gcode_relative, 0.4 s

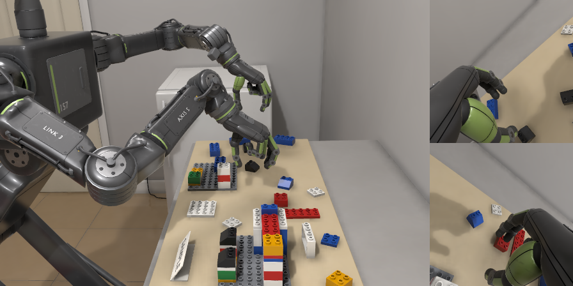R 557 15 905, 0 3 -100, 99 13 0, 52, tips 15 13 124, 24 80 125, 6 80 125, -10 40 63, -21 39 57. L 520 266 971, 1 0 -100, -100 -1 -1, 52, tips 15 -13 124, 24 -80 125, 6 -80 126, -10 -40 66, -21 -39 59. Base. Camera 680 -878 1312, -22 91 -36, 98 22 -5

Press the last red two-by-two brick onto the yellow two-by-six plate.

T1 G91 G1 X57.0 Y-24.5 Z-31.0 A-0.6 B0.1 C-1.0 S51.9
T1 M100 (ring) 0.0 0.0 2.3
T1 M100 (little) 0.3 0.0 1.5
T2 G91 G1 X0.0 Y0.0 Z0.0 A0.0 B0.0 C0.0 S52.0
